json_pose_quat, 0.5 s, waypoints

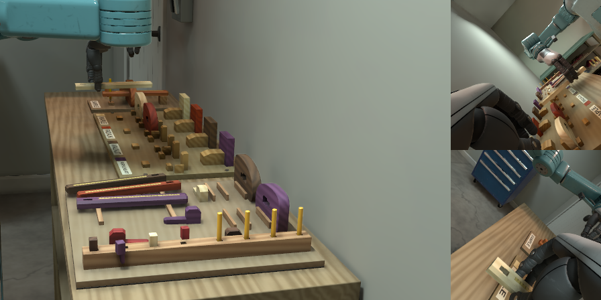R 384 -68 119, 4 2 -100, 25 97 3, 14, tips 15 32 124, 24 61 126, 6 62 125. L 565 144 164, -9 -52 -85, 14 84 -53, 5, tips 15 -37 124, 21 -56 125, 4 -57 125. Base. Camera -162 -1547 424, 50 82 -28, 86 -51 4
{"right": {"position": [0.384, -0.068, 0.119], "rotation": [0.019, 0.126, 0.992, 0.011], "gripper": 0.014, "thumb": [0.015, 0.032, 0.124], "index": [0.024, 0.061, 0.126], "middle": [0.006, 0.062, 0.125]}, "left": {"position": [0.565, 0.144, 0.164], "rotation": [0.024, -0.080, -0.958, 0.275], "gripper": 0.005, "thumb": [0.015, -0.037, 0.124], "index": [0.021, -0.056, 0.125], "middle": [0.004, -0.057, 0.125]}, "base": [0.000, 0.000, 0.000]}

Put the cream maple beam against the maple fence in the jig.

{"right": {"position": [0.369, 0.010, 0.067], "rotation": [0.019, 0.128, 0.991, 0.014], "gripper": 0.000, "thumb": [0.017, 0.047, 0.120], "index": [0.023, 0.052, 0.123], "middle": [0.006, 0.056, 0.122]}, "left": {"thumb": [0.015, -0.036, 0.124]}}
